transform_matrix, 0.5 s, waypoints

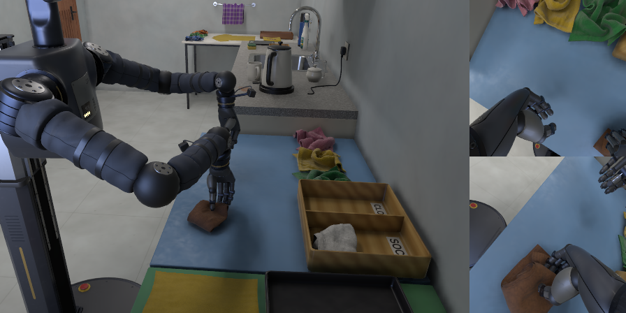R 466 -26 34, -8 -44 -89, 16 88 -45, 29, tips 14 24 124, 21 68 126, 4 68 125, -13 69 122, -28 71 110. L 501 209 127, -30 -61 -74, -45 -59 67, 14, tips 15 -32 124, 21 -61 125, 4 -62 125, -12 -62 121, -28 -64 109. Base. Camera 500 -1004 670, 2 90 -43, 100 -2 2
right matrix: -0.984 0.159 -0.077 0.466 0.176 0.879 -0.443 -0.026 -0.003 -0.449 -0.893 0.034; gripper: 0.029; thumb: 0.014 0.024 0.124; index: 0.021 0.068 0.126; middle: 0.004 0.068 0.125; ring: -0.013 0.069 0.122; little: -0.028 0.071 0.110
left matrix: 0.843 -0.450 -0.295 0.501 -0.529 -0.593 -0.608 0.209 0.098 0.668 -0.737 0.127; gripper: 0.014; thumb: 0.015 -0.032 0.124; index: 0.021 -0.061 0.125; middle: 0.004 -0.062 0.125; ring: -0.012 -0.062 0.121; little: -0.028 -0.064 0.109
base: 0.000 0.000 0.000

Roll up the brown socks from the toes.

right matrix: -0.976 0.213 -0.049 0.468 0.219 0.954 -0.206 -0.022 0.003 -0.212 -0.977 0.034; gripper: 0.040; thumb: 0.015 0.018 0.124; index: 0.021 0.075 0.125; middle: 0.004 0.075 0.125; ring: -0.013 0.075 0.122; little: -0.028 0.077 0.110
left matrix: 0.843 -0.450 -0.295 0.501 -0.529 -0.593 -0.607 0.209 0.098 0.668 -0.738 0.127; middle: 0.004 -0.061 0.125
